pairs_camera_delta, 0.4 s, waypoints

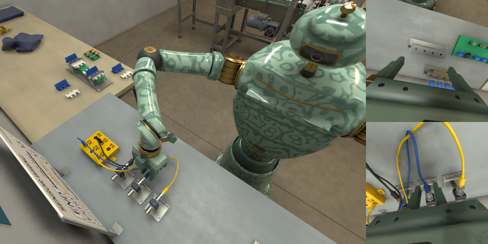R -123 180 617, -17 77 62, 78 49 -39, 30. L 285 280 306, 2 61 79, 79 48 -38, 110. Base. Camera 1531, -2 -61 -79

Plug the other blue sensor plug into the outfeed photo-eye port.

R: position x=+2 y=-8 z=-6 rotation rx=+0.0 ry=+0.0 rz=-0.1 grip=+1 | L: position x=+0 y=+0 z=+0 rotation rx=-0.1 ry=+0.0 rz=+0.0 | base forward=+0 left=+0 turn_left=+0.0
